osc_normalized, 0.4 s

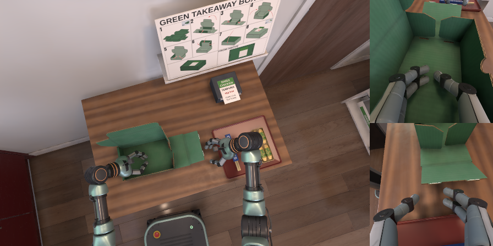R 560 -277 48, -2 56 -83, 100 0 -2, 47, tips 0 -33 145, 12 31 147, -12 31 146. L 592 24 25, 14 -70 -70, -98 -18 -2, 8, tips 0 13 145, 12 -12 147, -12 -11 146. Base. Camera 491 -146 1147, 21 -4 -98, -20 -98 0

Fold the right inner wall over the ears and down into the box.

[-0.012, -0.003, -0.058, -0.024, -0.008, 0.000, 0.25, 0.000, 0.000, 0.000, 0.000, 0.000, 0.000, 0.000, 0.000, 0.000, 0.000, 0.000, 0.000, 0.000, 0.000, 0.000, 0.64, 0.000, 0.000, 0.000, 0.000, 0.000, 0.000, 0.000, -0.006, 0.003, 0.000, 0.000, 0.000]
